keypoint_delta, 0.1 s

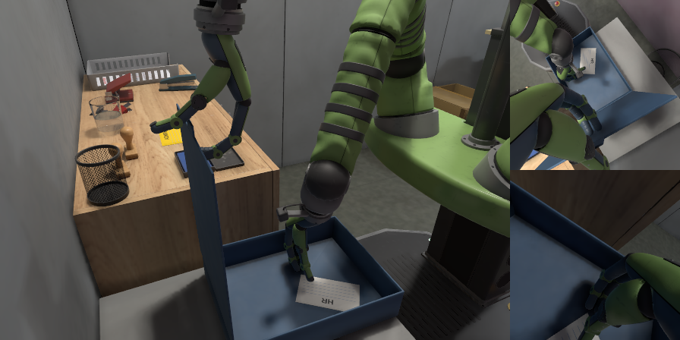R 95 579 556, 11 95 -29, -32 31 89, 31, tips 15 17 147, 23 64 144, 6 64 144. L -106 211 452, -65 72 -24, -68 -69 -25, 62, tips 16 -2 145, 23 -79 144, 6 -79 144. Camera 610, -1 51 86, 100 2 0

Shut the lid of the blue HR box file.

R499465503498501504501498495t500500500i500501500m500500500 L500500500503503502497497499t500500500i500500500m500500500
